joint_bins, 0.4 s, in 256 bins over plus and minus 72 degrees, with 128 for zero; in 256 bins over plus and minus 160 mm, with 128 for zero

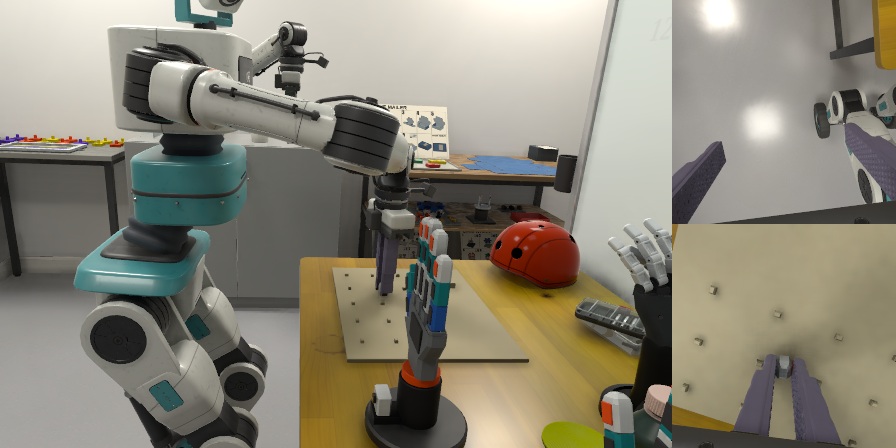R joints 81 25 -100 98 -100 78 -119, 432 -79 32, 0 0 -100, 23 -97 0, 17. L joints 109 101 -75 139 -65 115 -137, 220 381 275, 0 0 -100, 0 -100 0, 128. Torso joints 324. Base. Camera 265 -973 432, 7 95 -29, 100 -5 5

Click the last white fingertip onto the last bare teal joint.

131 129 130 130 130 131 130 0 128 128 128 128 128 128 128 255 128 128 128 128
